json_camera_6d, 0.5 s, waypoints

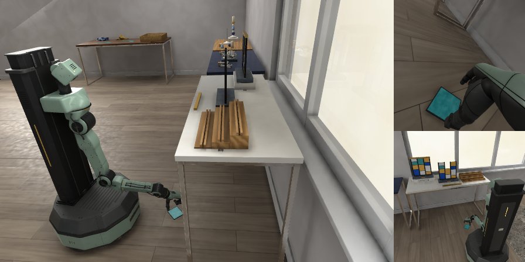R -158 543 1797, 5 88 46, 82 -30 49, 67, tips 20 -2 149, 20 115 150, 8 53 90, -14 48 80. Base. Camera 1381, -5 -89 -46
{"arm": {"position": [-0.158, 0.543, 1.797], "rotation": [-0.574, -0.353, 0.739, 0.817, -0.304, 0.490], "gripper": 0.067, "thumb": [0.020, -0.002, 0.149], "index": [0.020, 0.115, 0.150], "middle": [0.008, 0.053, 0.090], "ring": [-0.014, 0.048, 0.080]}, "base": [0.000, 0.000, 0.000]}

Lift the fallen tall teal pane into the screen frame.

{"arm": {"position": [-0.157, 0.560, 1.806], "rotation": [-0.574, -0.353, 0.739, 0.817, -0.303, 0.490], "gripper": 0.067, "thumb": [0.020, -0.003, 0.149], "index": [0.020, 0.115, 0.150], "middle": [0.008, 0.053, 0.089], "ring": [-0.014, 0.048, 0.080]}, "base": [0.000, 0.000, 0.000]}
